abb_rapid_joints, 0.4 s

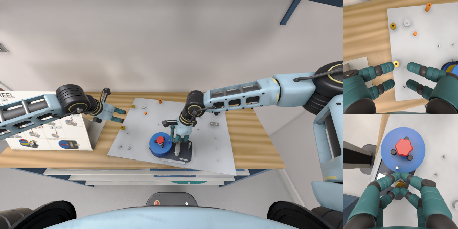R joints 104 30 -117 114 -80 53 -115, 378 -20 95, -6 26 -96, 98 22 0, 0, tips 19 -6 130, 19 7 130, -19 5 130, -19 -8 130. L joints 99 79 -106 128 -109 63 -51, 464 265 145, 41 -11 -90, -25 -97 0, 21, tips 19 18 109, 19 -18 109, -19 -19 109, -19 19 109. Torso joints 749. Base. Head 0 52. Camera 129 1 582, 62 0 -78, 0 -100 0
T_ROB_R: MoveAbsJ [104.2,29.7,-117.0,114.4,-79.5,53.0,-115.3], vmax, fine, tool0;
T_ROB_R: g_MoveTo 0.0;
T_ROB_R: Set_thumb [18.6,-6.2,130.3];
T_ROB_R: Set_index [18.6,6.9,130.4];
T_ROB_R: Set_middle [-18.6,4.9,129.7];
T_ROB_R: Set_ring [-18.6,-8.1,129.8];
T_ROB_L: MoveAbsJ [99.2,78.5,-106.1,128.0,-109.0,62.8,-50.5], vmax, fine, tool0;
T_ROB_L: g_MoveTo 20.5;
T_ROB_L: Set_thumb [18.5,18.2,108.9];
T_ROB_L: Set_index [18.6,-18.5,109.2];
T_ROB_L: Set_middle [-18.6,-19.0,108.9];
T_ROB_L: Set_ring [-18.6,18.6,109.0];
Set_torso [748.6];
Set_base [0.0,0.0,0.0];
Set_head [0.1,51.5];

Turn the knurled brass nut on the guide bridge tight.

T_ROB_R: MoveAbsJ [109.7,25.8,-122.1,121.5,-100.0,51.0,-37.0], vmax, fine, tool0;
T_ROB_R: Set_thumb [18.6,-4.7,129.7];
T_ROB_R: Set_index [18.6,3.3,128.9];
T_ROB_R: Set_middle [-18.6,1.9,128.5];
T_ROB_R: Set_ring [-18.6,-5.9,129.3];
T_ROB_L: MoveAbsJ [99.3,78.3,-106.0,127.8,-108.7,63.0,-50.7], vmax, fine, tool0;
T_ROB_L: g_MoveTo 20.6;
T_ROB_L: Set_index [18.6,-18.6,108.6];
T_ROB_L: Set_middle [-18.6,-19.0,108.8];
T_ROB_L: Set_ring [-18.6,18.5,109.1];
Set_torso [747.1];
Set_base [0.0,0.1,0.0];
